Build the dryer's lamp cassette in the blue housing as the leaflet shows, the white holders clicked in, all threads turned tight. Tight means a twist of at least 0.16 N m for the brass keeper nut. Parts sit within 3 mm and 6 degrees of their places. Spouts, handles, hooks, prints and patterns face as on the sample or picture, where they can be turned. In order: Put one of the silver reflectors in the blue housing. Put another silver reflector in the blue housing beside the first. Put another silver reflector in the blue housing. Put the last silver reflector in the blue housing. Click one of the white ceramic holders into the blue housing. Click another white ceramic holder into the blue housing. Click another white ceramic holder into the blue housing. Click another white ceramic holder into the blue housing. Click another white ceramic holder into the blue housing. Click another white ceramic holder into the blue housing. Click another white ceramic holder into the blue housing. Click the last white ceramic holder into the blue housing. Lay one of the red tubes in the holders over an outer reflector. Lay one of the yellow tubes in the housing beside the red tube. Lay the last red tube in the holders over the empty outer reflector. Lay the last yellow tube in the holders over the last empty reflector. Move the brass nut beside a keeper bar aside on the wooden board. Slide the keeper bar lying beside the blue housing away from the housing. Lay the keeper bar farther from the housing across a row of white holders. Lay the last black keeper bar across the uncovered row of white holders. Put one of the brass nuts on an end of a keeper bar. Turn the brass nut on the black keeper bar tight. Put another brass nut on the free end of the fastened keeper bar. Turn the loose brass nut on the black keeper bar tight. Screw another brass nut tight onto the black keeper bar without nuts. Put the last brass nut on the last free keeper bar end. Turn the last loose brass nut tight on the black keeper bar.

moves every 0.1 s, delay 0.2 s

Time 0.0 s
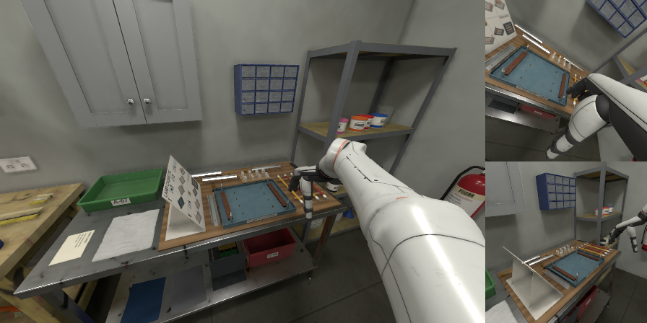C527 R559610375500600499492501600136t521485675i530648677m506649678r482650673l460647646e533539246 E495528

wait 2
Ri501500500m501500500r500485502l500497502
Ri503500500m502500500r501441491l502469509
Rm503500500r502416458l509424494
Ri503501500r503428424l511413455
Rr501467433l506445432
Rr501494464l502484451
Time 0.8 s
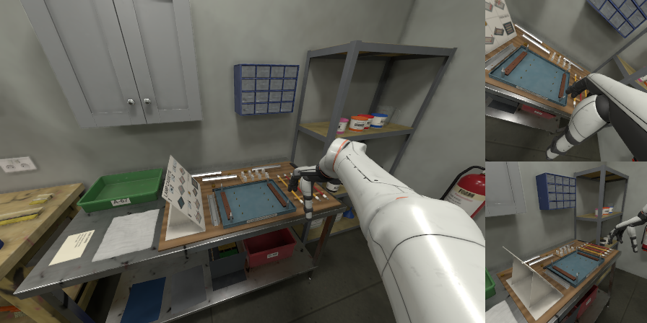C527 R559610375500600499492501600136t521485675i533649677m508649678r484563631l468571639e533539246 E495528

Rl501501481
Ri500499500r501500497l501501494
R495502502500497500500t500506502i500494501m500494500l501501494
R486505506501493500500t500511502i500489501m500488500l500501496
R476508510501489500500t500511501i500493499m500488500
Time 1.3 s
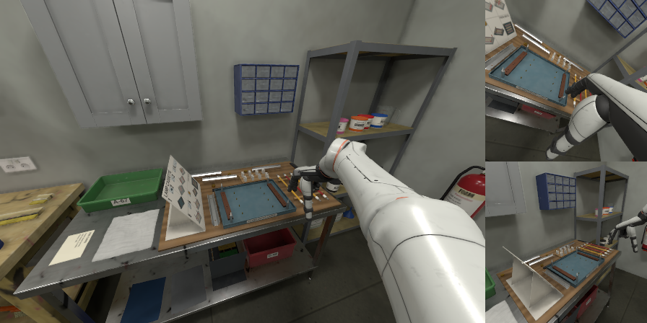C527 R559610376500600499490501600136t521485675i534643679m509648678r486557594l470555586e533539246 E495528

R469510513502485500500t500511500i500496498m500488500
R466512515502483501500t500509499i500494498m500488500
R465512515502482502500t500511500i500489500m500488500
R465512515502482502500t500512500i500488500m500488500
R464512515502482502500t500512500i500487500m500488500
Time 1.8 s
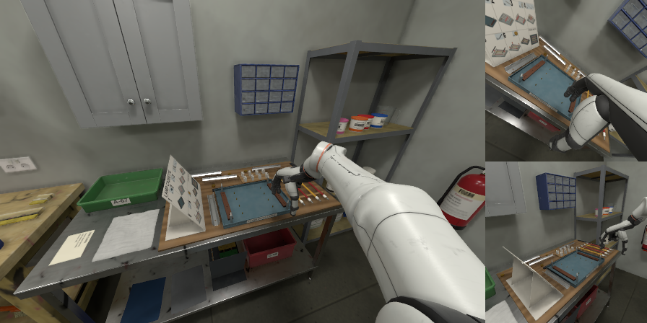C527 R544615382500600501466499594107t522502677i533631678m509629678r486557593l469555585e536538251 E495528

R463513515502482502500t500511500i500488500m500488500
R465512516502483502500t500510500i500488500m500488500
R465512516502483502500t500510500i500488500m500488500
R465512515502483503500t500510500i500488500m500488500
R464512515502482503500t500509500i500488500m500488500
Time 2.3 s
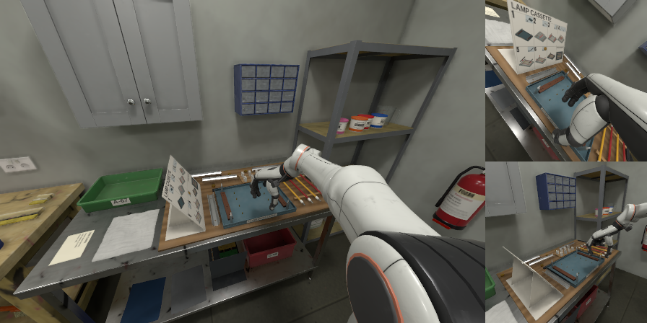C528 R522622392498600504434496575067t522520677i533610678m509609678r486557593l469555585e539538268 E495528

R465512515502482503500t500510500i500488500m500488500
R465512516502483503500t500510500i500488500m500488500
R465512515501483503500t500510500i500489500m500495500
R465512515501483503500t500511500i500495500m500495500
R465512516501482503500t500500499i500499500m500499500
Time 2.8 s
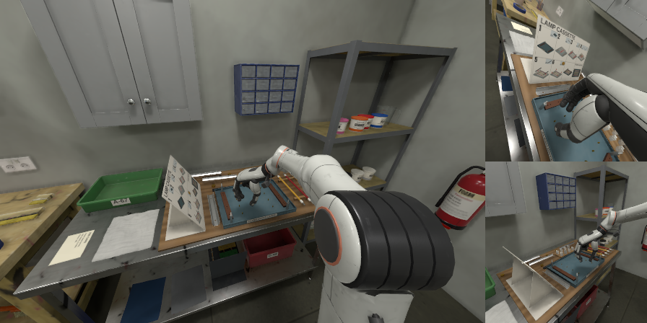C528 R505629400493600504415492552037t522534677i534592678m509591678r486557593l469555585e539540282 E495528

R466512515501483503500t501509498i499494499m500492498r500501498l501500498
R465512515501483503500t500502500i500499500m500498500r500500501l501500500
R464512515501482503500r500500501
R465512516501482503500t499501501
R466512516501483503500t500508498i500496499m500497499r500500499l500500499
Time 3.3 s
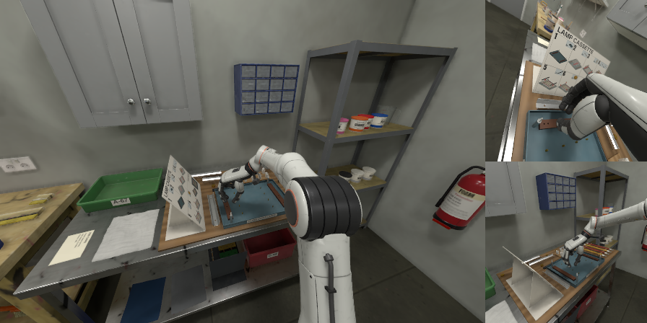C528 R485636408489599502403489520021t522543676i533586678m509586677r486557593l470555584e535549304 E495528

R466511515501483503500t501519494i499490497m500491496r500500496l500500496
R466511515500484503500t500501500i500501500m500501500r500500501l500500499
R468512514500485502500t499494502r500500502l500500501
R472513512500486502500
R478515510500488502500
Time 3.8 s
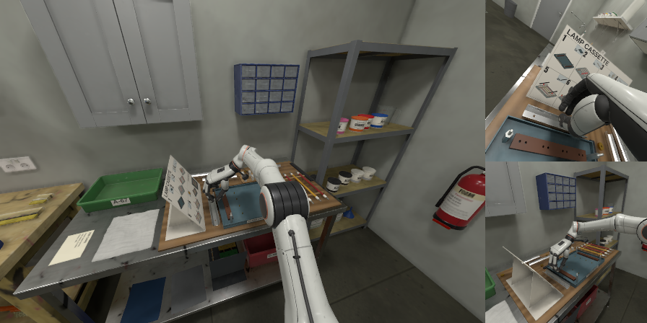C528 R463643418485599497402485484015t522549675i533586677m509586677r486557593l470555584e525572329 E495528

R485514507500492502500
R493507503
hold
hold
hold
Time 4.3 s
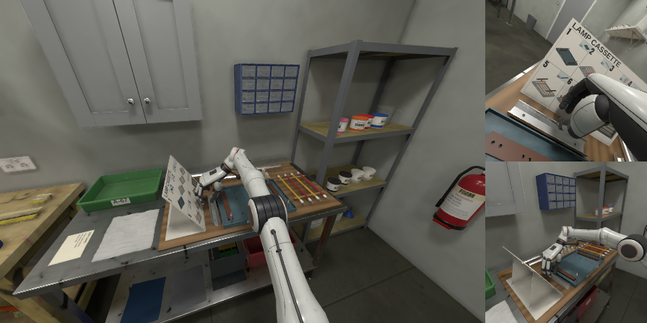C528 R456649421483598495406483472021t521545676i533588678m509587678r486557594l469555585e520588338 E495528

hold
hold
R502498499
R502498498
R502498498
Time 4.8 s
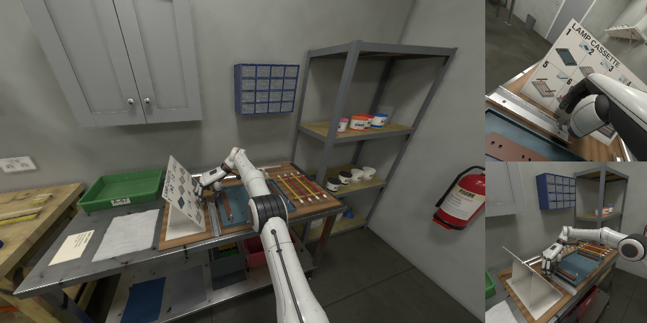C528 R456649421483598495406482472021t521545676i533588678m509587678r486557594l469555585e520588338 E495528

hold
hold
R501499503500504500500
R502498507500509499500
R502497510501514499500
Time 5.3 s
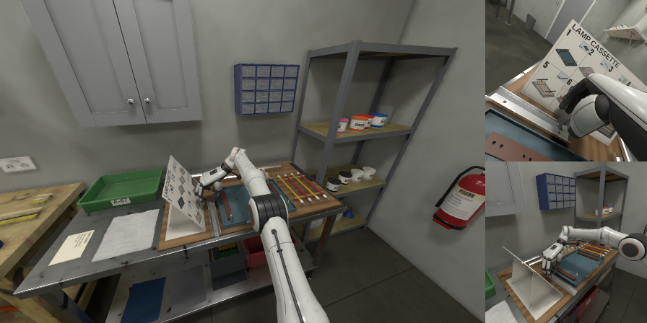C528 R456648421483598495405482473021t521545676i533588678m509587678r486557594l469555585e520587338 E495528

R502497512501517499500
R502496513501518499500
R502497514501519498500
R502496514501519498500
R502496514501519499500
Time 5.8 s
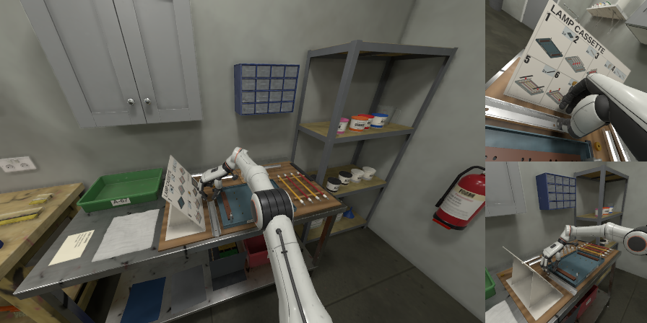C528 R457648428485599499401485501021t521545676i533588678m509587678r486557594l469555585e522579334 E495528

R502497514501518499500
R501497514501518499500
R501497514501518498500
R502496514501518498500
R502496514501519498500
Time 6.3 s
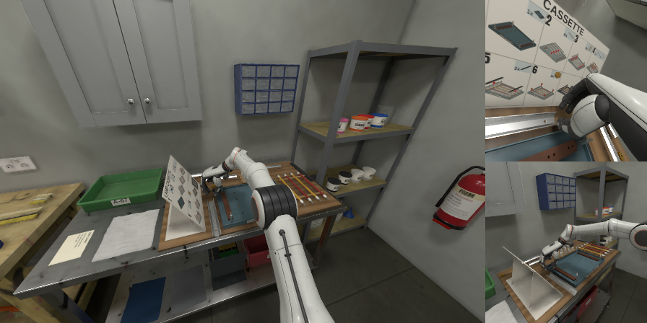C528 R458647436489599503407489535021t521545676i533588678m509587678r486557594l469555585e522573329 E495528

R502497515501519499500
R501496514500518499500
R501497514500518498500
R501497514500518498500
R501497515500518499500
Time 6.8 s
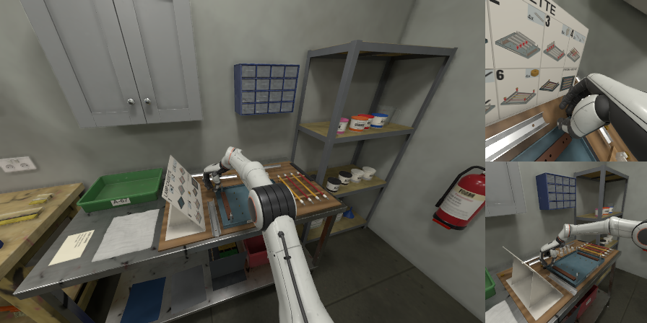C528 R459646445494600504424493565021t521545676i533588678m509587678r486557594l469555585e520570326 E495528

R501497515500518499500
R501497514500518499500
R502496515500518499500
R502497515499518498500
R501498515499518498500
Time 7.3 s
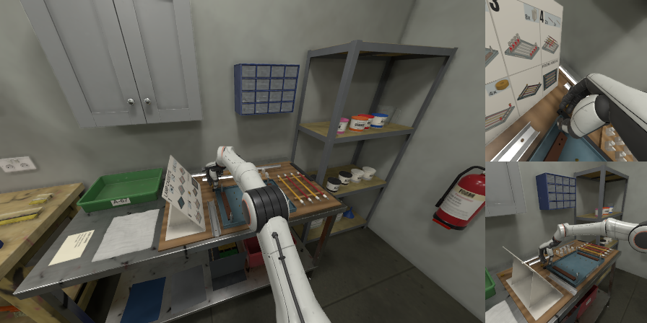C528 R459645453497600503451496587021t521545676i533588678m509587678r486557594l469555585e516572327 E495528

R501499515499519499500
R502499514499518499500
R502501514500518499500
R502504512500515499500
R502506509499512499500
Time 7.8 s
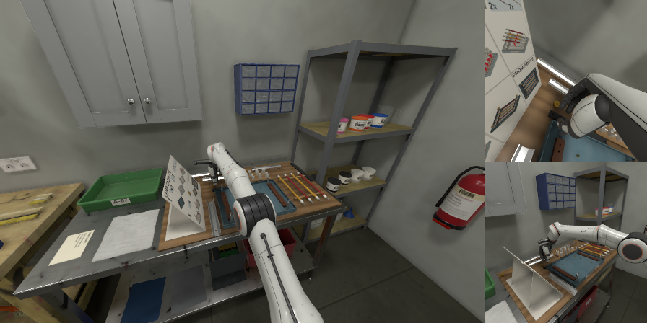C528 R460645462499600501483499599021t521545676i533588678m509587678r486557594l469555585e510583332 E495528

hold
hold
R501497499501500500500
R501500499
hold
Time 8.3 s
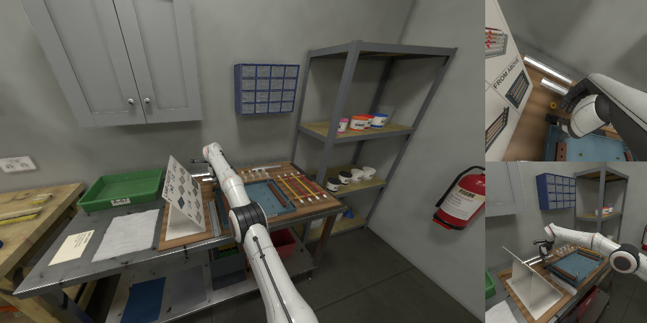C528 R460647465500600500497500600021t521545676i533588678m509588678r486557594l469555585e506596337 E495528

hold
hold
hold
B503499500
B511496500
B522493500
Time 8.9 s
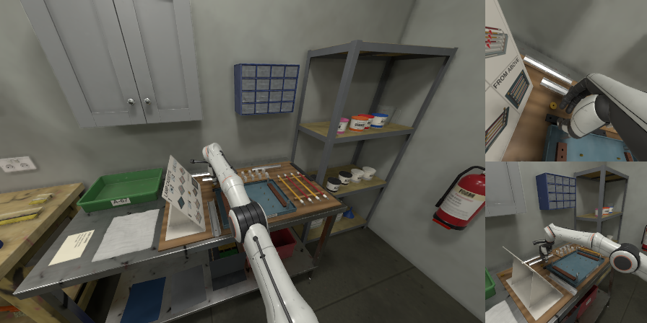C528 R460647465500600500497500600021t521545676i533588678m509588678r486557594l469555585e506595337 E495528

B533489501
B543486501
B551483501
B556481501
B559480501
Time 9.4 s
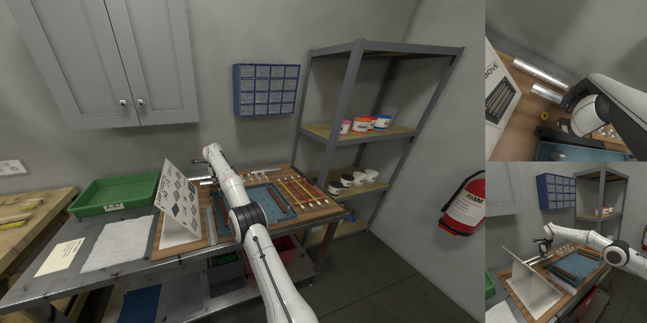C528 R460647466500600501497499600021t521545676i533588678m509588678r486557594l469555585e506596337 E495528

B560481501
B559481501
B554482501
B548484501
B540487501
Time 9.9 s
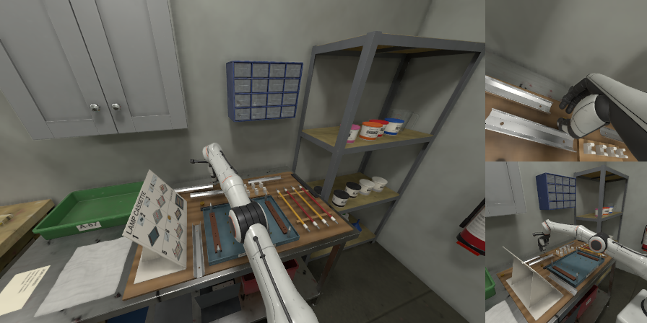C528 R460647465500600500497500600021t521545676i533588678m509588678r486557594l469555585e506596336 E495528

B530490500
B520494500
B508497501
B501499510
B499500526
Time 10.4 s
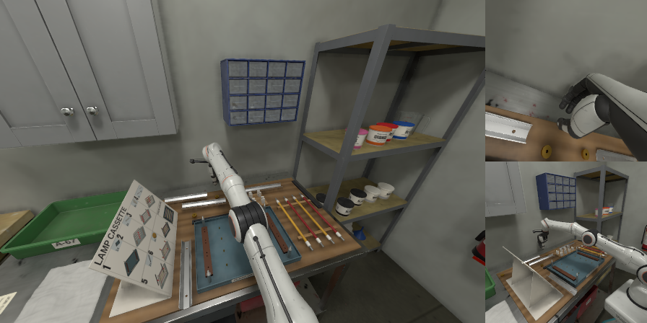C528 R460647465500600500497500600021t521545676i533588678m509588678r486557594l469555585e506595336 E495528

B500501543
B500500552
B500500552
B500500544
B500500530
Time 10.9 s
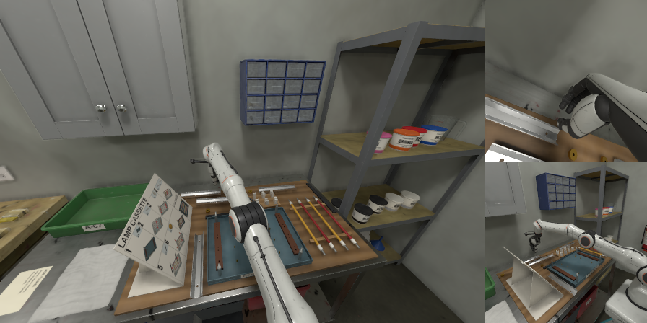C528 R460647465500600500497500600021t521545676i533588678m509588678r486557594l469555585e506595337 E495528

B500500512
hold
hold
hold
hold
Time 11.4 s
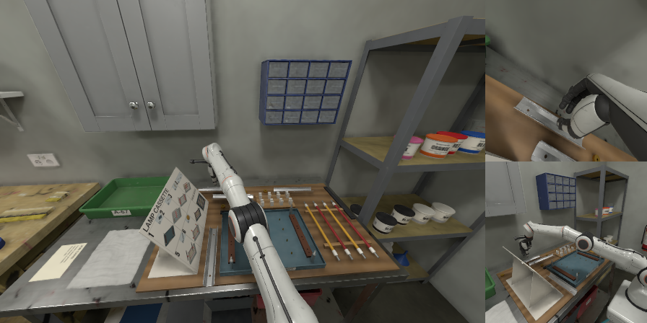C528 R460647465500600500497500600021t521545676i533588678m509588678r486557594l469555585e506595337 E495528

hold
R502508501
R503518502
R504522502
R503519502
R502515501
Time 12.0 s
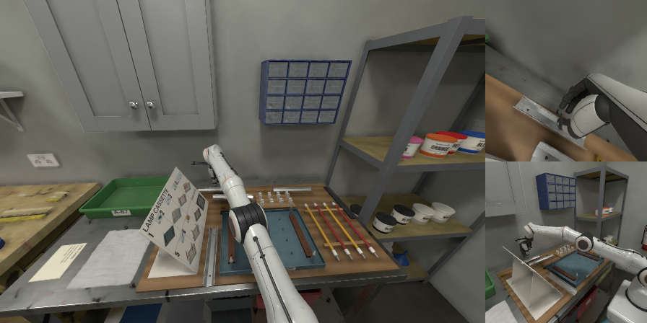C528 R461651466500600500497500600021t521545676i533588678m509588678r486557594l469555585e506596337 E495528

R501514500
R501511499
R501510499500501500500
R501505499
hold
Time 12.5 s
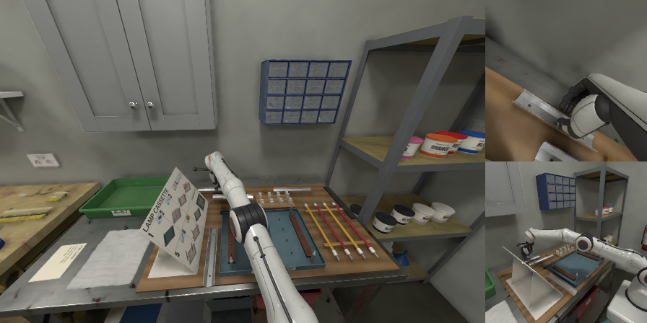C528 R461661467500600500497500600021t521545676i533588678m509588678r486557594l469555585e507597337 E495528

hold
hold
R501497499t500501500i500499500m500499500
R501494500t500504500i500495500m500495500
R501493500
Rt500504500i500495500m500495500
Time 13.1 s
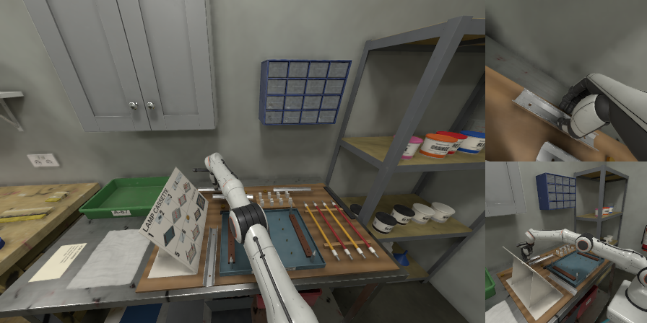C528 R461661467500600500498500600021t521546676i533588678m509587678r486557594l469555585e506598338 E495528

Rt500503500i500495500m500495500
Rt500503500i500495500m500495500
Rt500503500i500495500m500495500
Rt500503500i500495500m500495500
Rt500504500i500495500m500495500
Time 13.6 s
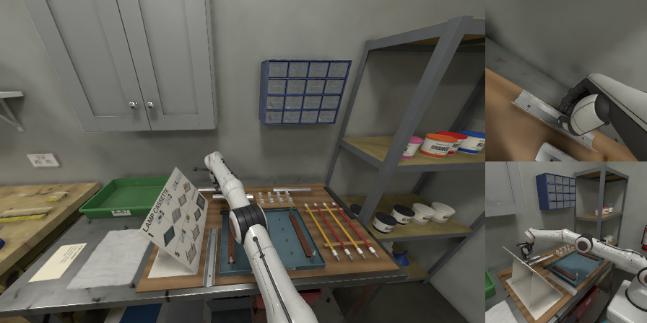C528 R461660467500600500498500600007t521551676i534580678m509579678r486557594l469555585e506598338 E495528

Rt500504500
Rt500501500i500499500m500499500
Rt501509497i499496498m500496497r500500498l501500498
Rt502518493i498491496m500492495r500500496l501501496
Rt503524491i497489495m499489494r500500496
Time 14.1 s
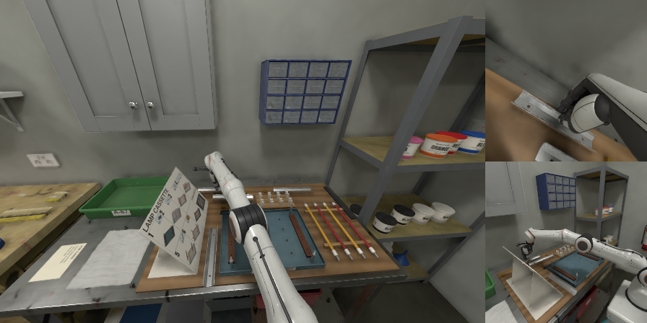C528 R461660467500600500498500600000t521554677i534575679m509575679r486557594l469555585e506598338 E495528

R502496498r500500496l501501496
R503485498i497488495m499489494r500500496l501501497
R507471497r500500496l501501497
R518464492r500501496l500501497
R530464488500499500500i497489496r500501496l500501497
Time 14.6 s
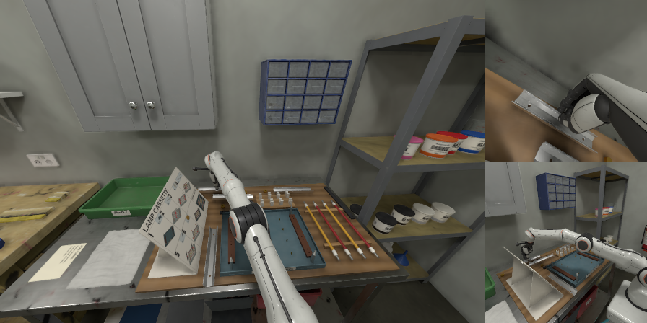C528 R462658467500600500498500600000t522556676i533574678m509574677r486557588l470557579e507597338 E495528

R541470484
R547481482r500501496l500501497
R551490481
R552494481499499500500
R551498479t502523491m498489495r499502498l500501498
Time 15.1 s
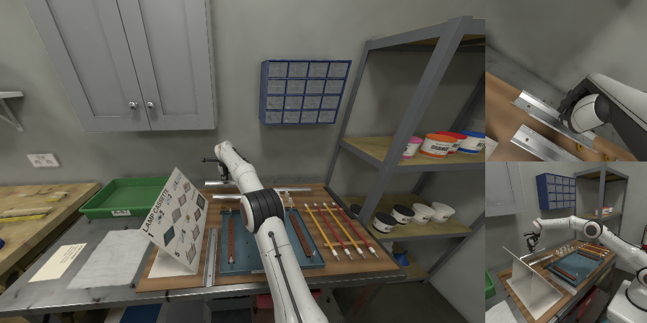C528 R478642461500600501497499600000t522556676i534573678m510574677r486558583l470558575e516574329 E495528

R550500478
R548500474
R546500470r500502499
R542501465499499500500
R537501461
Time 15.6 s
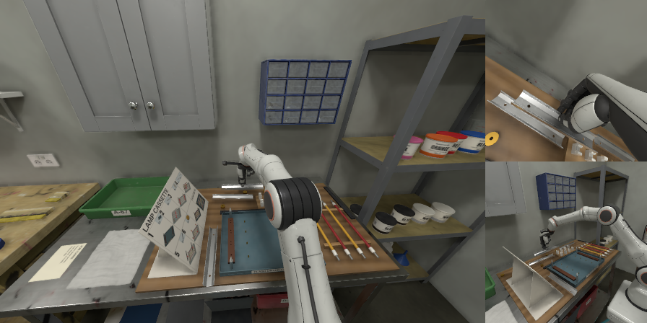C528 R505642449500600501496499600000t521556676i534573678m509574678r486560580l469560572e529557315 E495528

R532501457
R527501453
R520501451499499499500
R515501448
R509501447
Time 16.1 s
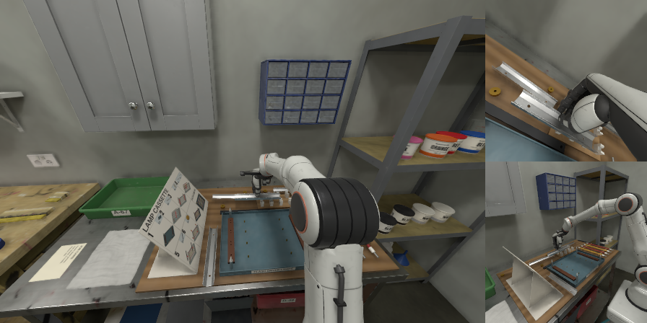C528 R525643424499600501495499600000t521556676i534573678m508573678r486561579l469560572e537543291 E495528

R506501446498499500500
R504501447
R504502447498499500500
R504505447
R503508449498499500500
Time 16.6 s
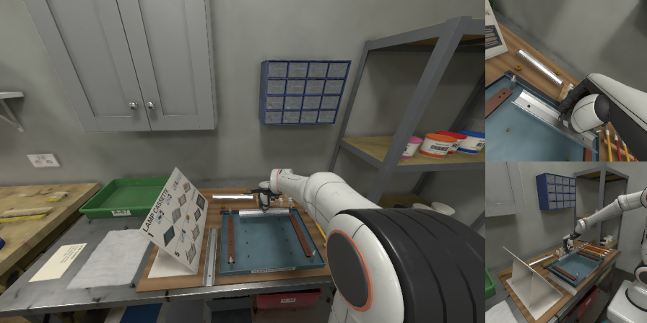C528 R530644398499600502494498600000t521556676i534573678m508573678r486561579l469560572e538538270 E495528

R502515459
R502518474
R501514488
hold
hold
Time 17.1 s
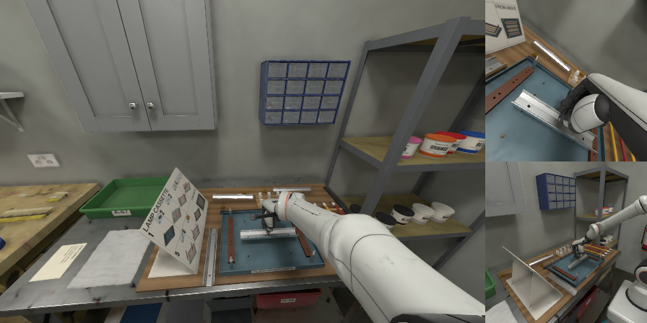C527 R531651374499600501493499600000t521556676i534573678m508573678r486561579l469560572e538538250 E495528

R500499500
hold
hold
R500499500
R499500500
hold
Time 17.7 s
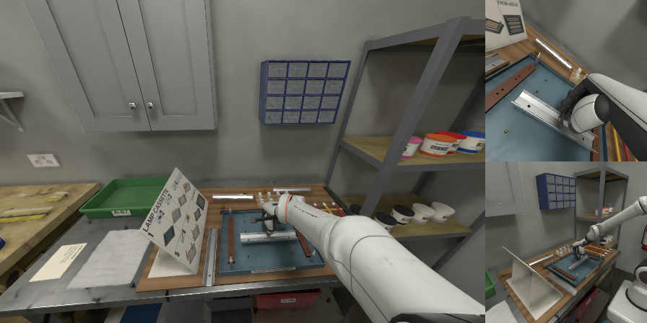C527 R531652374499600500492500600000t521556676i534573678m508573678r486561579l469560572e538538251 E495528

hold
hold
R498503499
R496508499499499500500
R497511499
R499510499
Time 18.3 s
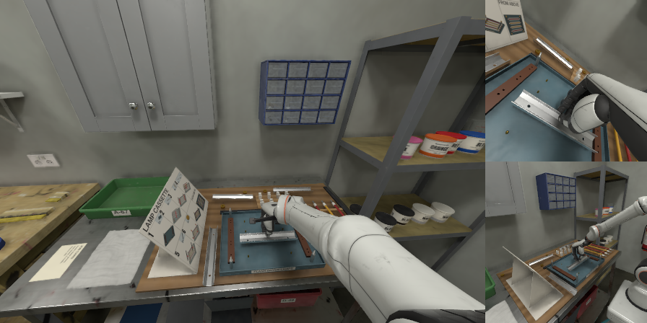C527 R530654374499600499492501600000t521556676i534573678m508573678r486561579l469560572e539538252 E495528

R500506499
hold
hold
Rt502517494i498492497m500492496
R500498500t501506498i499497499m500497499
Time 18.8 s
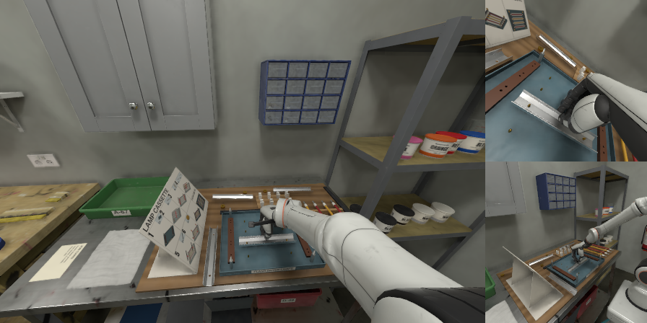C527 R529657374499600499492501600000t521556676i534573678m508573678r486561579l469560572e539538254 E495528

Rt500499500i500501500m500501500
Rt500499500i500501500m499501500
Rt500499500i500502500m500502500
Rt500498500i500502500m500502500
Rt500495500i500507500m500508500r500499502l500499502
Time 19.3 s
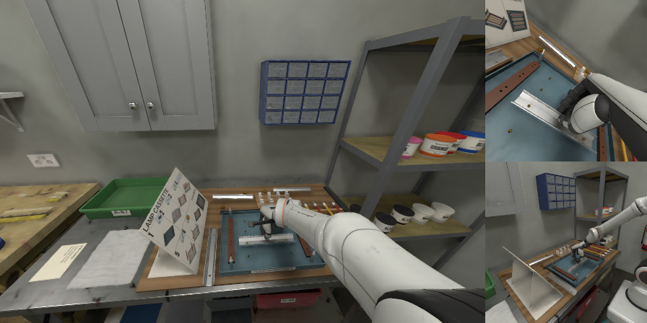C527 R529657374499600499492501600000t521553676i534575678m508575678r486561579l469560572e539538254 E495528

Rt500495500i500507500
Rt500497500i500506500m500506500r500497508l501497507
R501498500i500503500r500498505l502496506
R500488502t500497500i500505500m500505500r500496506l501498508
R497480506r500499507l501499505
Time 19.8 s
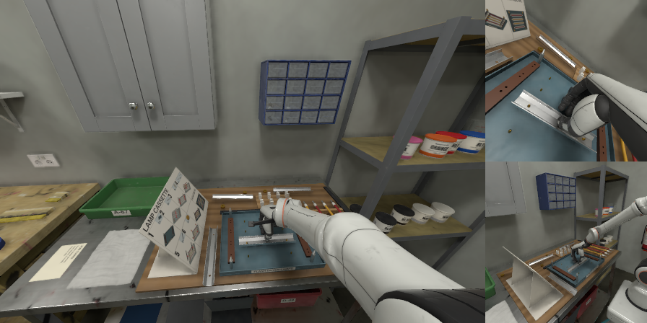C527 R529656374499600499491501600013t521549676i534583678m509583678r486558586l469556578e539538254 E495528

R488482521500501500500l500501504
R481491536r500501505l500500503
R477497545500502500500
R477499545
R476499544501502500500
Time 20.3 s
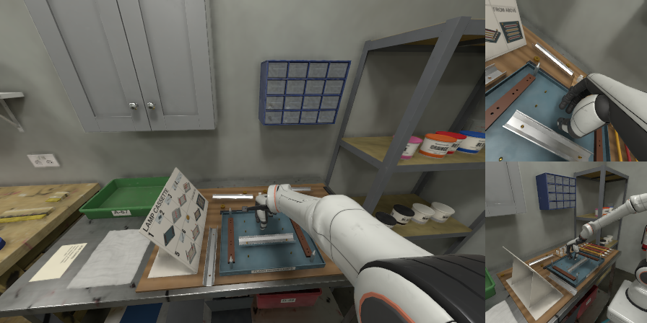C528 R522650388500600498494501600020t521546676i534587678m509588678r486557594l469556584e538538264 E495528

R476499544l501500500
R477499544502501501500
R478499544502502501500
R477499545
R477499544502502500500
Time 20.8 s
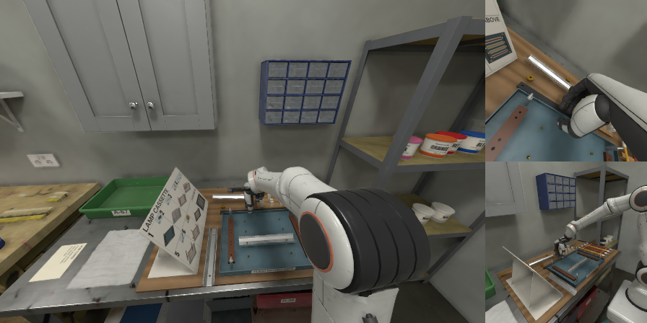C528 R511649410500600498496502600021t521546676i534587678m509588678r486557594l470556585e535541283 E495528

R477499544
R477499544502502501500
R478499544
R479500541502501500500
R483505534502501500500
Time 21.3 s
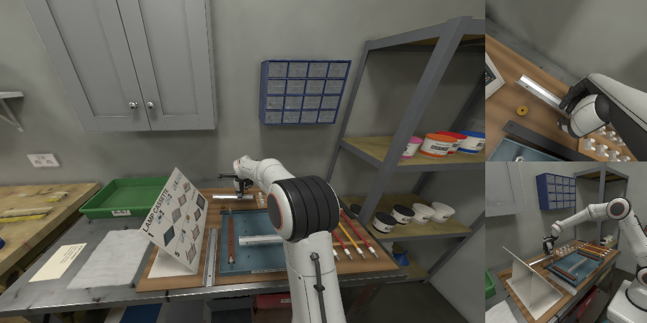C528 R498650435500600499500501600021t521546676i534587678m509588678r486557594l470556585e528550305 E495528

R488509524
R495506511
hold
R501498499
hold
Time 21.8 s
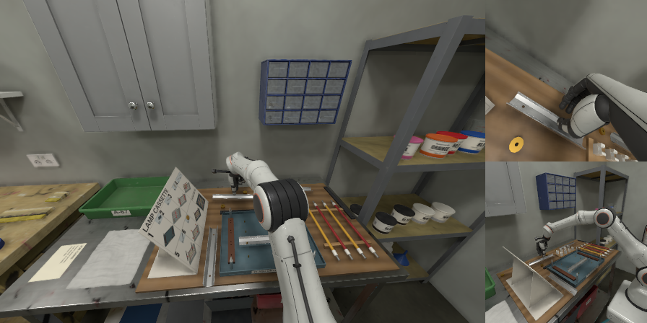C528 R491653448500600499501501600021t521546676i534587678m509588678r486557594l470556585e522561318 E495528

R502500500t500502500i500497500m500497500
R504506500500501500500t500504500i500495500m500495500
R507513500i500495500m500495500
R506517500t500504500i500494500m500495500
R503516500t500504500i500494500m500495500
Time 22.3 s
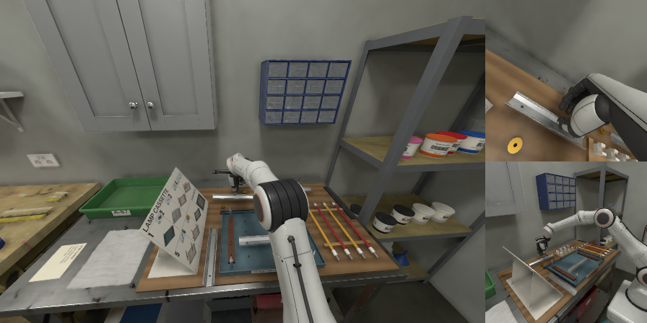C528 R492655448500600500501500600013t521549676i534583678m509584678r486557594l470556585e523562319 E495528

R501509499i500494500m500495500
Rt500504501i500494500m500495500
Rt500504501i500495500m500495500
Rt500505500m500496500
Rt500502499m500499499
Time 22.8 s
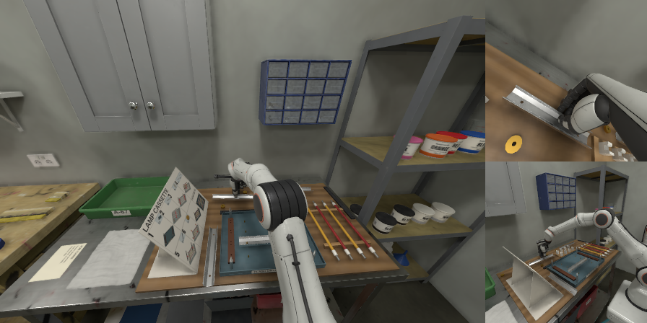C528 R493660449500600500501500600002t522553677i534576679m509577678r486557594l470556585e523563320 E495528

Rt501511496i498494497m500496497r500500498l500500498
Rt502520492i497490495m500492495r500500496l500500496
Rt503526490i496487495m499489495l501500496
Rr499500496l501501496
Rm499489495r499500496l501501496
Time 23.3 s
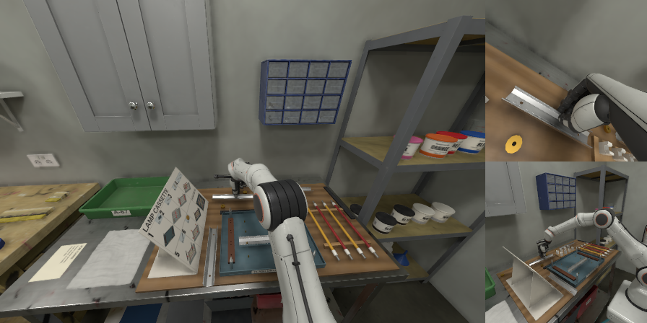C528 R493660449500600500502500600000t522556676i534574678m509575677r486557590l470556581e523563320 E495528

Rr500500496
Rr500501496l500501497
R501498499t503524491r500501496l500501497
hold
Rr500501496l500501497
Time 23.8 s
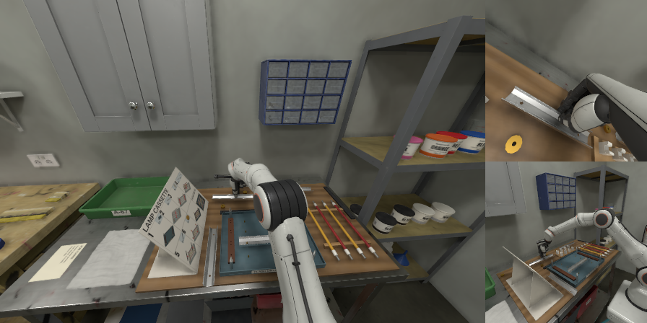C528 R493660449500600500501500600000t521556676i533573678m509574678r486558585l470557577e523563320 E495528

hold
hold
R502485498r499502498l500501499
R505470497
R513459492500499500500
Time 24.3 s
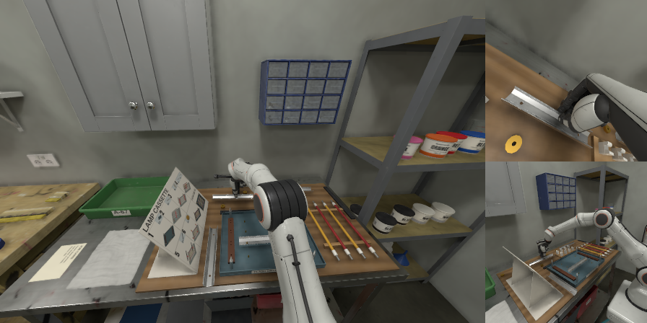C528 R493660448500600500502500600000t521556676i533573678m509574677r486558581l469559573e523563320 E495528

R522460486
R534467481500499500500
R542479476
R545491472499499501500
R545496469499498501500
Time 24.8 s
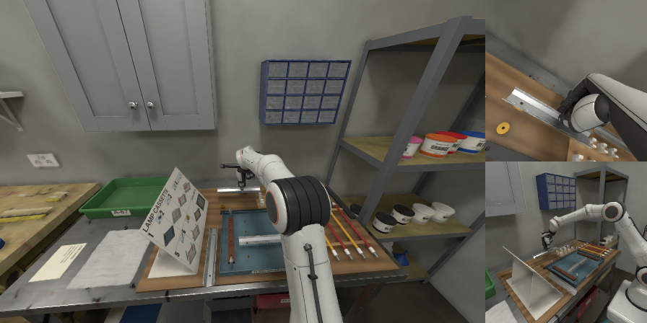C528 R505641442500600501500499600000t521556676i533573678m509574677r486560580l469560573e528554311 E495528

R541499464
R535499460499499500500
R528499454
R522499451499499500500
R515501448
